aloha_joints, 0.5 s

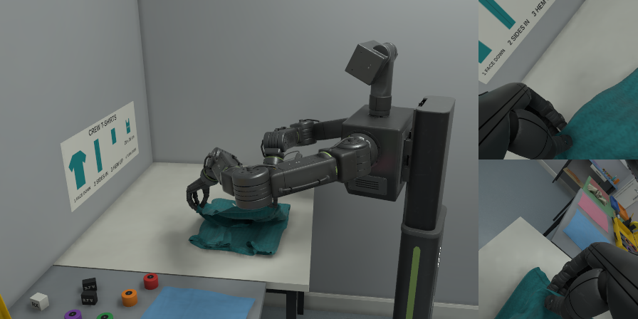R joints 75 2 -80 103 81 -65 -7, 319 186 134, 0 0 -100, -26 97 0, 0, tips 13 33 103, 17 44 105, 4 45 105, -11 40 102, -24 42 92. L joints 84 59 -91 108 54 -63 60, 562 248 106, -1 0 -100, -100 -3 1, 2, tips 14 -33 104, 17 -47 106, 3 -49 105, -11 -43 102, -23 -44 91. Torso joints 654. Base. Camera -241 1410 775, 46 -82 -34, -88 -48 -3
[1.461, 1.028, -1.590, 1.885, 0.936, -1.108, 1.045, 0.03, 0.014, -0.033, 0.104, 0.017, -0.047, 0.106, 0.003, -0.049, 0.105, -0.011, -0.043, 0.102, -0.023, -0.044, 0.091, 1.305, 0.035, -1.404, 1.806, 1.410, -1.139, -0.115, 0.00, 0.013, 0.033, 0.103, 0.017, 0.044, 0.105, 0.004, 0.045, 0.105, -0.011, 0.040, 0.102, -0.024, 0.042, 0.092, 0.654, 0.000, 0.000, 0.000]

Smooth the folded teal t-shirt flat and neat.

[1.469, 1.067, -1.579, 1.897, 0.960, -1.104, 1.011, 0.00, 0.015, -0.044, 0.099, 0.017, -0.038, 0.102, 0.003, -0.045, 0.103, -0.011, -0.042, 0.102, -0.023, -0.044, 0.091, 1.321, -0.004, -1.395, 1.779, 1.415, -1.148, -0.100, 0.00, 0.014, 0.045, 0.099, 0.017, 0.038, 0.103, 0.004, 0.042, 0.104, -0.010, 0.041, 0.102, -0.024, 0.042, 0.092, 0.654, 0.000, 0.000, 0.000]
